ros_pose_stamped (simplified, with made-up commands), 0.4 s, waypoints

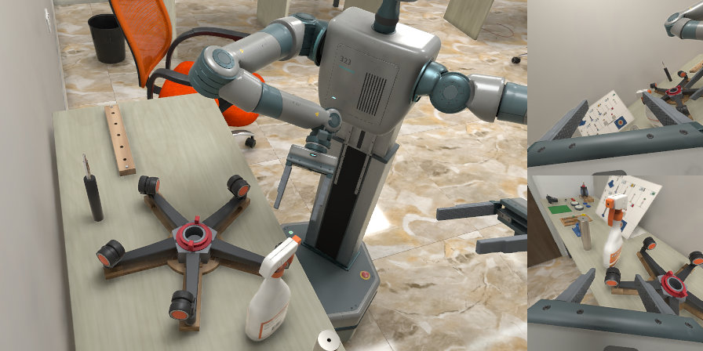R 498 41 207, 77 20 -60, 24 -97 0, 92. L 562 406 465, 68 -73 -7, -69 -60 -41, 128. Base. Camera 1264 358 1092, -64 -35 -68, -56 82 9
right_pose: {position: {x: 0.4983, y: 0.0409, z: 0.2072}, orientation: {x: -0.889, y: -0.111, z: -0.442, w: 0.055}}
right_gripper: {position: 0.0918}
left_pose: {position: {x: 0.5622, y: 0.4057, z: 0.4655}, orientation: {x: 0.593, y: -0.428, z: 0.669, w: 0.134}}
left_gripper: {position: 0.1280}
base: {forward: 0.0000, left: 0.0000, turn_left: 0.000}

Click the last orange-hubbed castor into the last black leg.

finished: true
